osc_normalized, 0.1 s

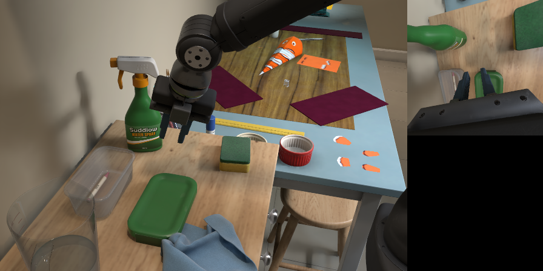R 515 -56 221, 29 -18 -94, -95 -19 -26, 27. Camera 297 599 676, 19 -81 -55, -97 -24 2

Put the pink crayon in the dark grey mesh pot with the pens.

[0.087, 0.106, 0.000, -0.016, 0.009, -0.032, 0.52]
